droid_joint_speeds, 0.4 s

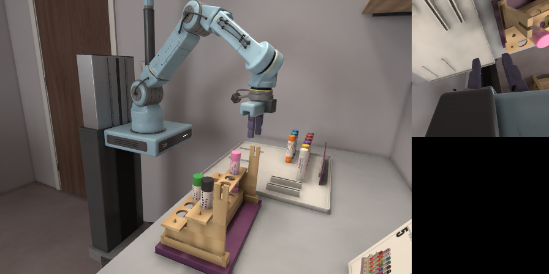R joints 12 41 -13 81 -9 68 -35, 615 -204 203, 1 0 -100, -21 -98 0, 35. Torso joints 590. Base. Camera 768 -894 382, -40 87 -28, 90 43 4

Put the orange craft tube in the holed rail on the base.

[-0.44, 0.03, -0.05, 0.07, 0.10, -0.10, 0.51, 0.52, 0.000, 0.000, 0.000, 0.000]
